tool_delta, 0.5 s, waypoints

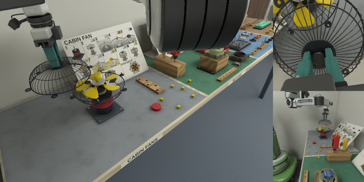R -299 253 547, -1 100 0, 14 0 -99, 25. Base. Camera 531, -4 59 81, 100 7 0

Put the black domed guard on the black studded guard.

R616475496500501499487 B500500500
